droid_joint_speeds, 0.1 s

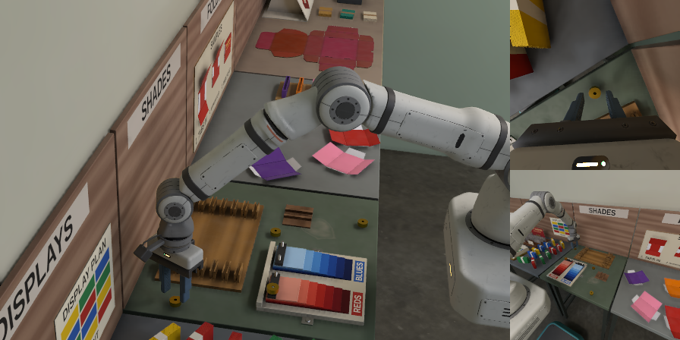R joints -14 66 66 0 48 130, 720 169 38, 0 0 -100, 90 -43 0, 40. Torso joints 603. Base. Camera 413 1366 1067, 11 -85 -51, -99 -16 5

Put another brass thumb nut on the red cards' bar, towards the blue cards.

[0.00, 0.08, -0.05, 0.00, -0.03, 0.00, 0.63, 0.000, 0.000, 0.000, 0.00]
